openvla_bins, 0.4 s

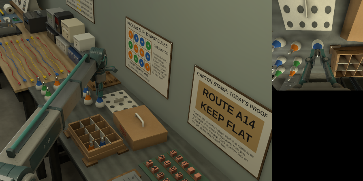R -195 16 1748, -2 85 52, 53 45 -72, 13. Base. Camera 1868, 2 -85 -52

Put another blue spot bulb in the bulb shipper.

121 140 61 128 128 128 0 128 128 128
